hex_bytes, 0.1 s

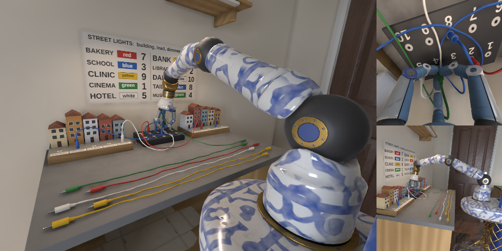R -114 222 848, -15 99 9, -97 -16 17, 7, tips 0 -10 143, 11 2 132, -13 3 132. Base. Camera 279, 1 25 97, 100 -4 0

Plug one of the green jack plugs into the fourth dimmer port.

83B8117FB800800800FFF800800800800800800800800800800800800
